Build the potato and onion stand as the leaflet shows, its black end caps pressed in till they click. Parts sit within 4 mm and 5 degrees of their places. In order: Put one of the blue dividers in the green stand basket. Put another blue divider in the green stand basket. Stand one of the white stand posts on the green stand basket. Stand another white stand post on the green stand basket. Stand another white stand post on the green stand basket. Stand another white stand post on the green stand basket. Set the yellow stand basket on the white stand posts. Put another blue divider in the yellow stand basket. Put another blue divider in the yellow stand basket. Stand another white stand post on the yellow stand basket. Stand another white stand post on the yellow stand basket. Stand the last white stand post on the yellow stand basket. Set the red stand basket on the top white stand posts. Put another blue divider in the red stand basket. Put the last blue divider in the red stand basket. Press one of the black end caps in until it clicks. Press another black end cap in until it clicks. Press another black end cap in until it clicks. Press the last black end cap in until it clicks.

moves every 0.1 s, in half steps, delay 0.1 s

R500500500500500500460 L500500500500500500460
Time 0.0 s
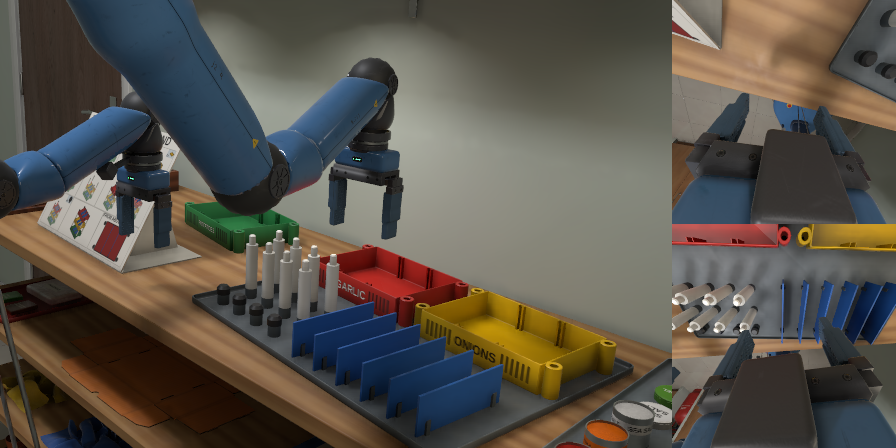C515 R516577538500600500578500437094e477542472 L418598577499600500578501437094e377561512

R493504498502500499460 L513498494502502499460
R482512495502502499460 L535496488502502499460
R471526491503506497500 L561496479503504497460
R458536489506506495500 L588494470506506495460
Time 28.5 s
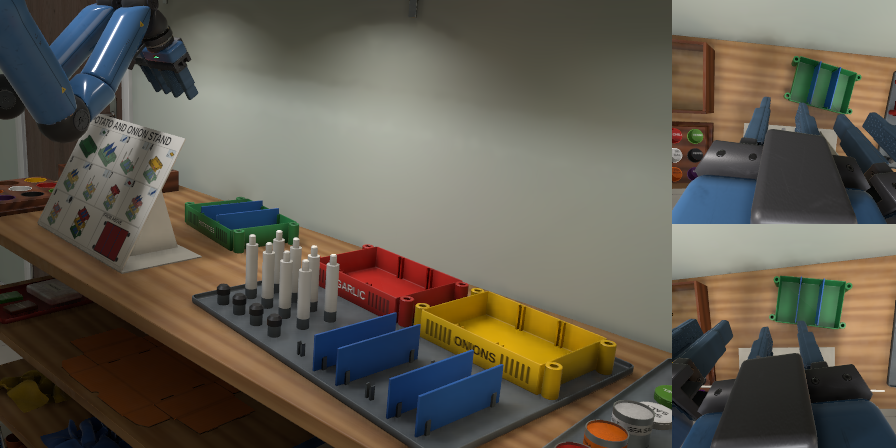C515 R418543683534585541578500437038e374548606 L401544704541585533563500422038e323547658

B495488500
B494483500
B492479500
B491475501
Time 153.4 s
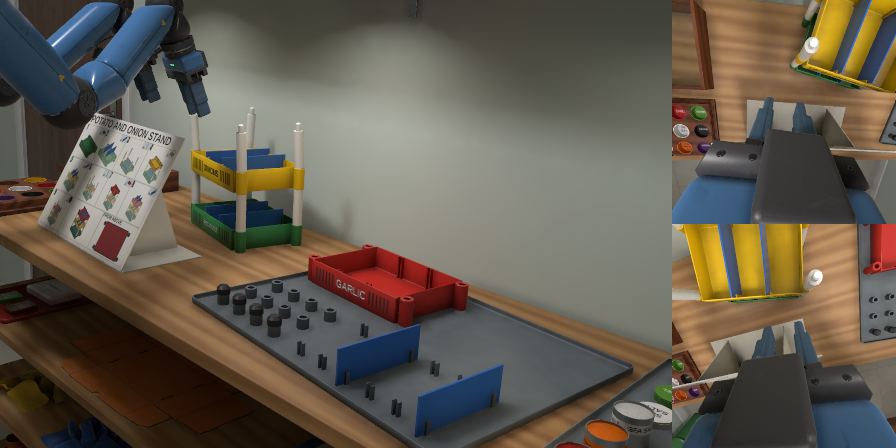C515 R432549651527594521561500421030e387537577 L394549698527594521562500421031e331537639

B505473500
B506466500
B507460500
B508455500
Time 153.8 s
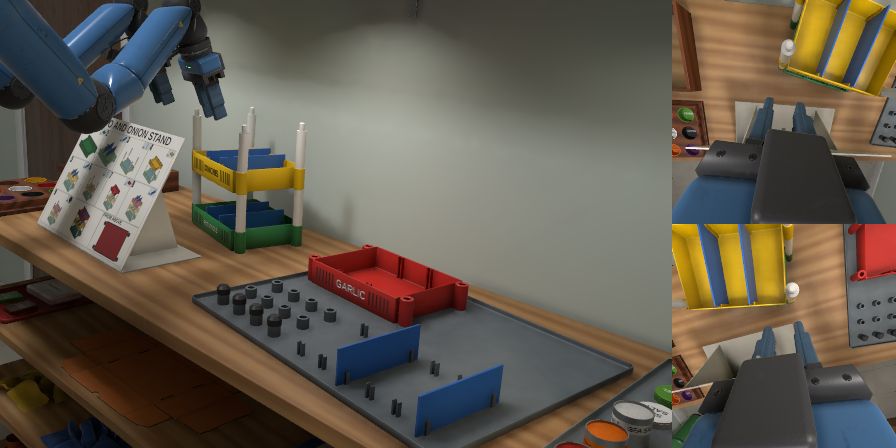C515 R445549642527594522561500421030e399537568 L407549689527594521562500421031e343537631

B509450499
B510445499
B511440500
B512437500
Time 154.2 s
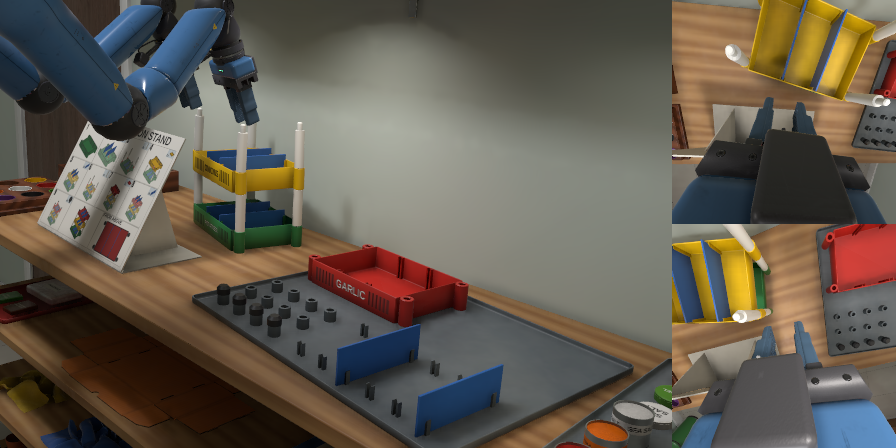C515 R465549628527594521561500421030e420537554 L427549675527594521562500421031e363537617

B512435500
B512433499
B512431499
B513431500
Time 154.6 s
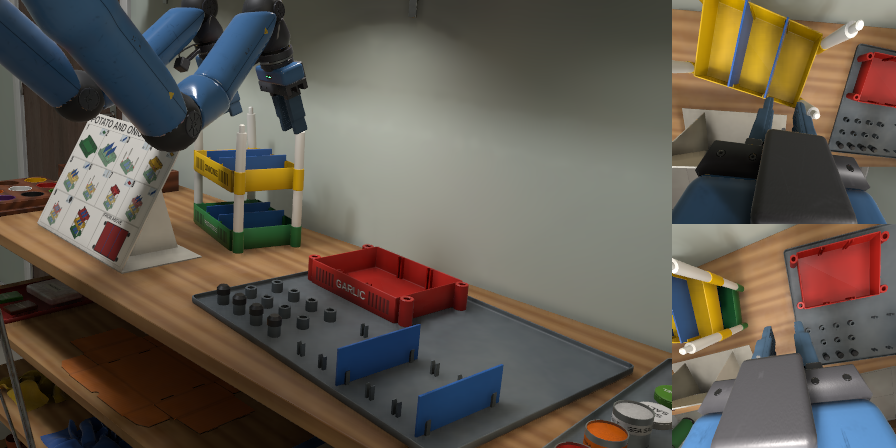C515 R490549609527594522561500421030e444537536 L453549657527594521561500421031e388537599

B513431500
B512432500
R500500500 B512435500
B512437499
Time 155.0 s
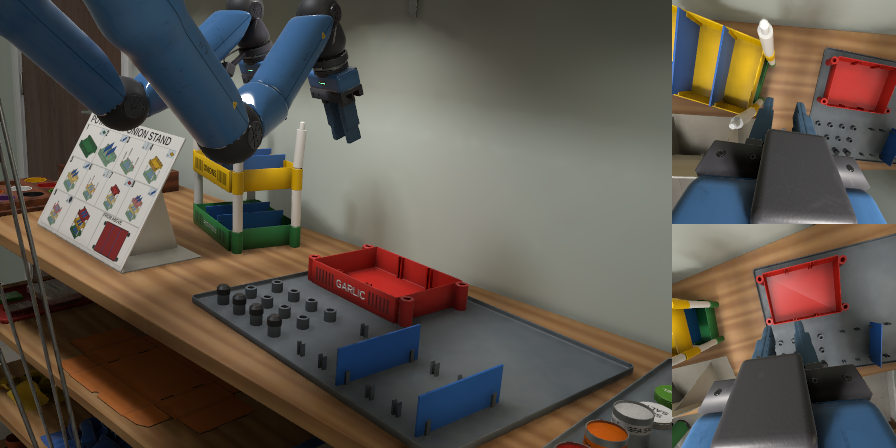C515 R515549592527594522561501421030e469537519 L478549639527594521561500421031e413537582

B511440499
B510444500
B509450500
B508455500
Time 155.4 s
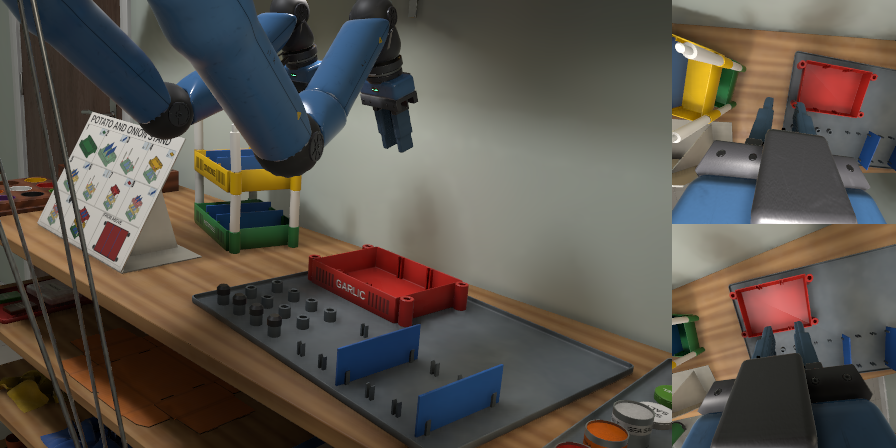C515 R537549577527594522561501421030e490537504 L500549624527594521561500421031e434537567

B507460500
B506466500
L496500502 B505473500
B504480500
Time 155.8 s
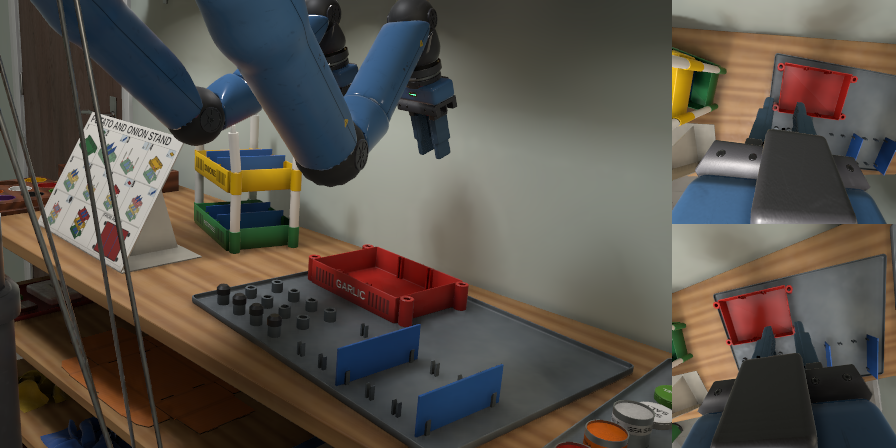C515 R549549567527594522561501421030e503537495 L512549615527594521561500421031e447537558

B503487500
B501494500
hold
hold
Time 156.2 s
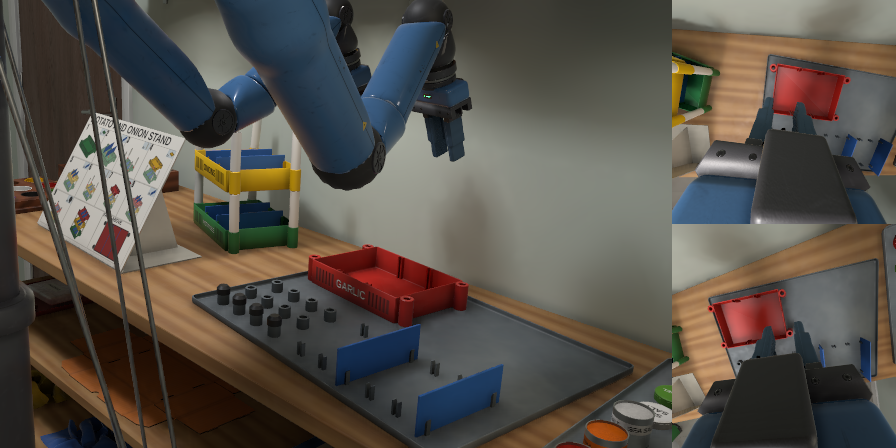C515 R552549566527594522561501421030e506537493 L515549613527594521561500421031e450537556

hold
hold
hold
hold
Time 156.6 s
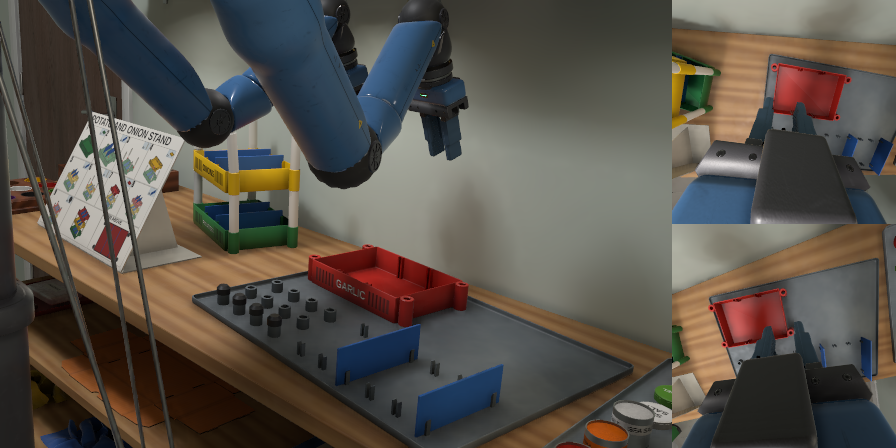C515 R552549566527594522561500421030e506537493 L515549613527594521561500421031e449537556

hold
R499516501 L499516501
R496538504 L497538503
R497566506 L496566504
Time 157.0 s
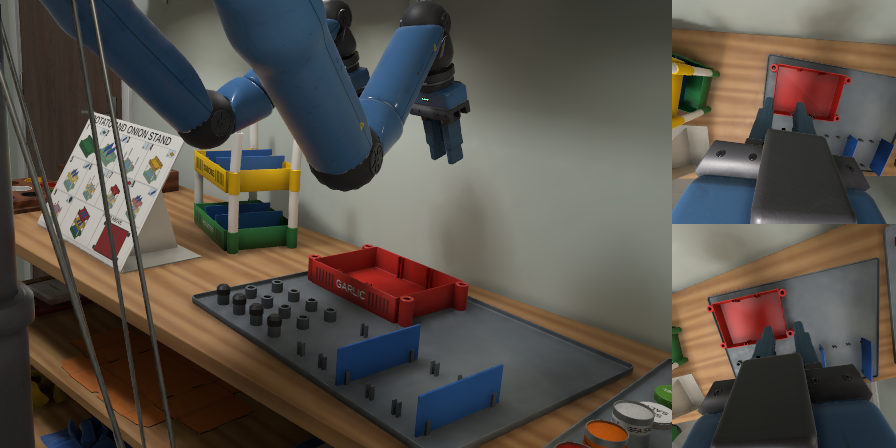C515 R552553566527594521561500421030e505539492 L515553614527594521561500421031e449539555

R497588506500498500500 L497586506500498500500
R499598507 L497598506
R499598507 L497598506
R497598506 L495598506
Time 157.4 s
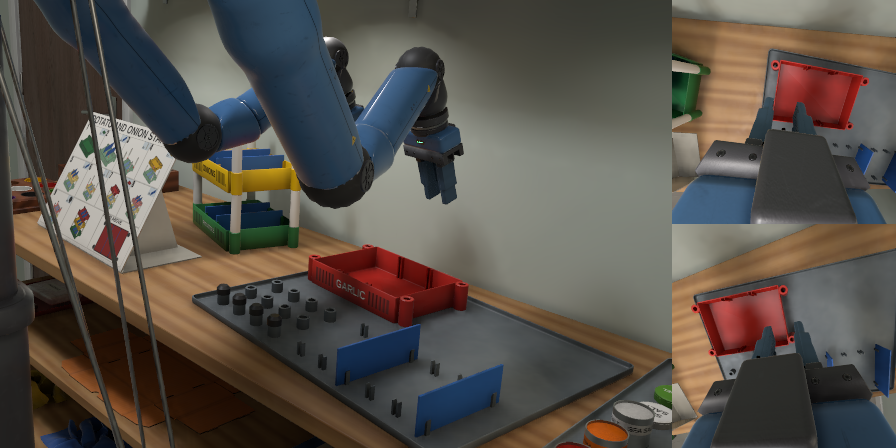C515 R551574568527594521562500421030e503544487 L514574615526594521562500421031e444544551

R497598506500498500500 L495598506501498499500
R497598506 L496596507
R499592507 L497592506
R500570506 L497570503
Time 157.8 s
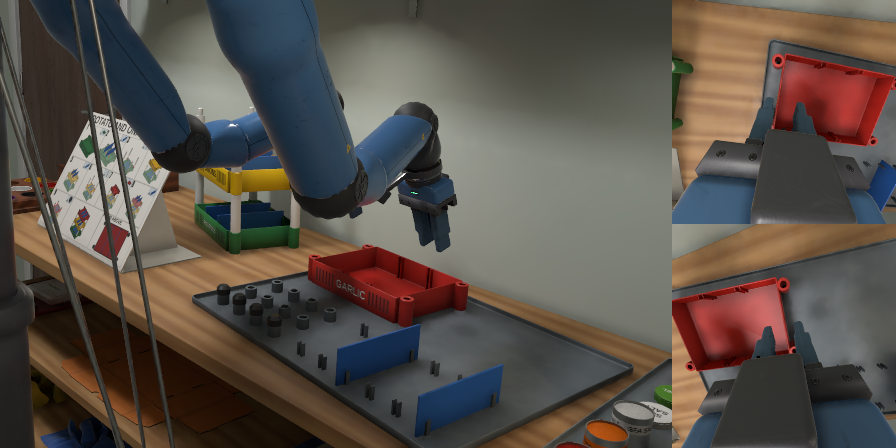C515 R551596569526594521562500422030e501546485 L513596616527594521562500422031e441547549

R500546503 L499548501
R499522501 L499522501500498500500
R499506499
hold
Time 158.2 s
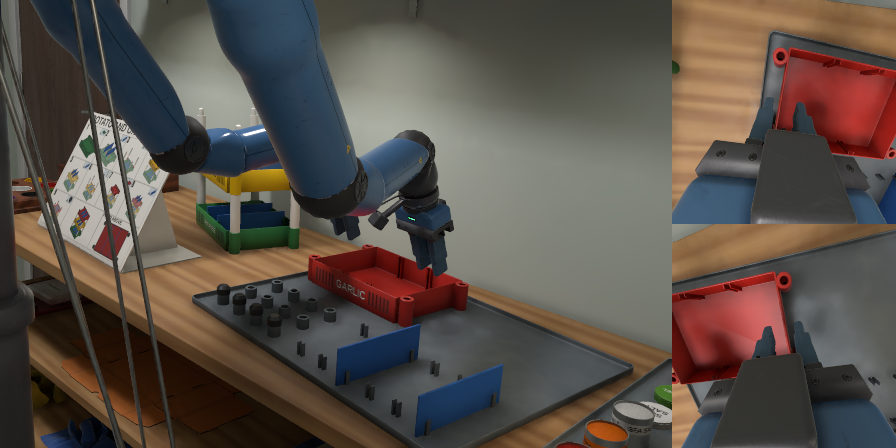C515 R551602570527594521562500422030e501546485 L513602617526594522563500422031e440548549

R500498500500498500500
hold
hold
hold
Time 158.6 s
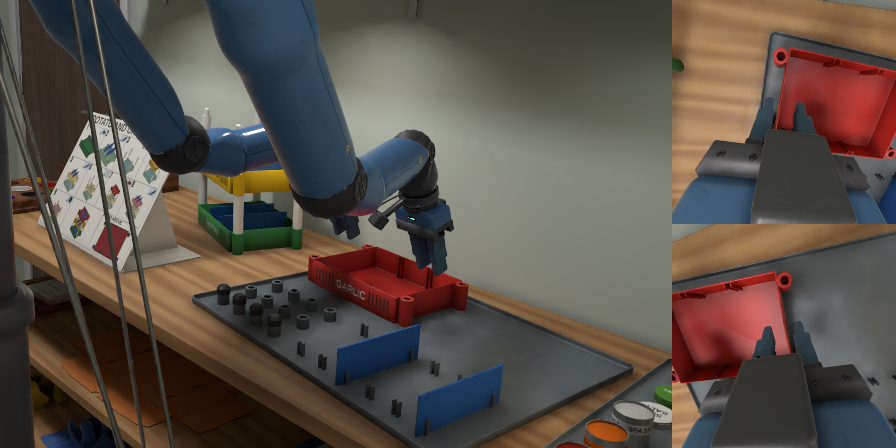C515 R551602570526594522563500422030e501545485 L513602617526594522563500422031e440548549

R503504500 L501504501
R510524507 L510526507500502500500
R518546516500502500500 L519552515
R521560522 L522564520
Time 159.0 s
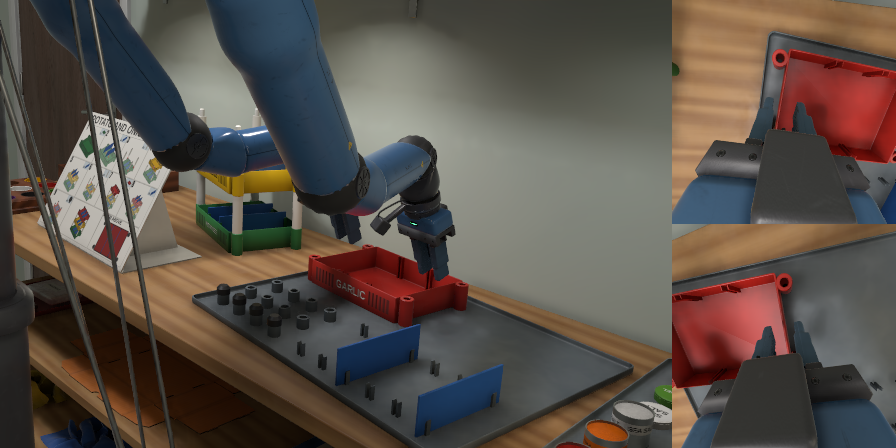C515 R553608572527594521562500422030e503543488 L515608618527594521562500422031e443545551

R519562520 L519564520
R513548515 L513548515
R509530508 L508528510
R503512503 L503510503
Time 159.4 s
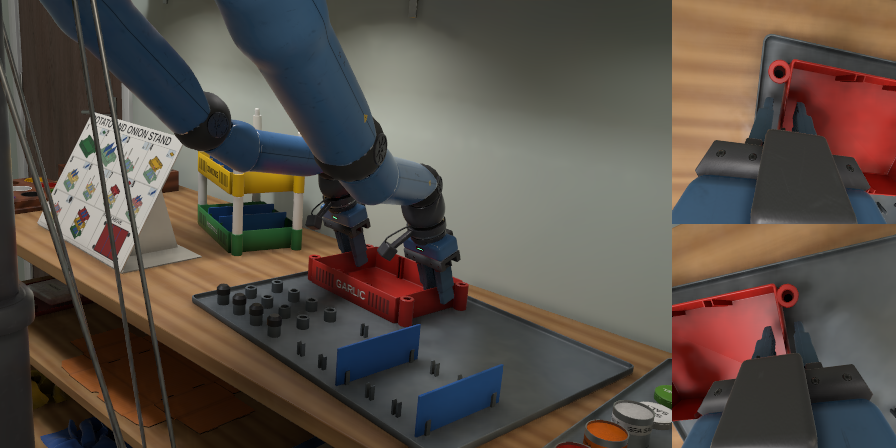C515 R557619575526594521562500422030e508533496 L519619622526594521562500422031e449537557

hold
hold
R499500499500500500470 L499500499500500500470
hold
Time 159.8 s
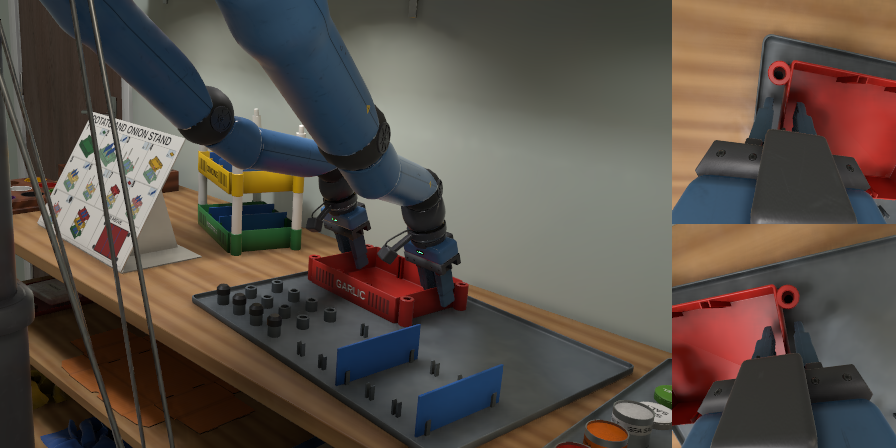C515 R556619575527594521562500422030e508532497 L519619622527594521562500422031e449537557

R500500500
hold
hold
hold
